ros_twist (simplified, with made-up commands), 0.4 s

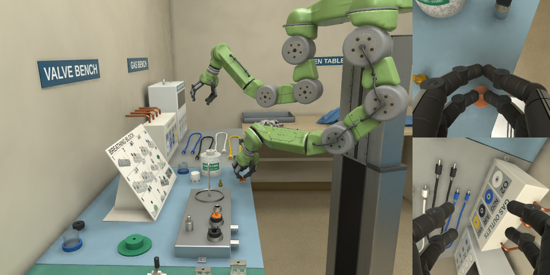R 425 -546 1198, 34 -34 -87, 94 10 33, 61, tips 19 -39 146, 18 38 147, -18 38 147, -18 -39 147. L 320 -233 903, 5 -57 -82, -100 -8 0, 0, tips 18 8 146, 18 -5 146, -18 -10 147, -18 11 147. Base. Camera 749 1019 1407, -21 -95 -25, -97 22 -3

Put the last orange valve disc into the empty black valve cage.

right_twist: {linear: {x: 0.000, y: 0.000, z: 0.000}, angular: {x: 0.00, y: 0.00, z: 0.00}}
right_gripper: {position: 0.062}
right_thumb: {thumb_x: 0.000, thumb_y: 0.000, thumb_z: 0.000}
right_index: {index_x: 0.000, index_y: 0.000, index_z: 0.000}
right_middle: {middle_x: 0.000, middle_y: 0.000, middle_z: 0.000}
right_ring: {ring_x: 0.000, ring_y: 0.000, ring_z: 0.000}
left_twist: {linear: {x: 0.000, y: 0.001, z: 0.013}, angular: {x: 0.00, y: 0.00, z: 0.00}}
left_gripper: {position: 0.000}
left_thumb: {thumb_x: 0.000, thumb_y: 0.000, thumb_z: 0.000}
left_index: {index_x: 0.000, index_y: 0.000, index_z: 0.000}
left_middle: {middle_x: 0.000, middle_y: 0.000, middle_z: 0.000}
left_ring: {ring_x: 0.000, ring_y: 0.000, ring_z: 0.000}
cmd_vel: {linear: {x: 0.000, y: 0.000}, angular: {z: 0.000}}
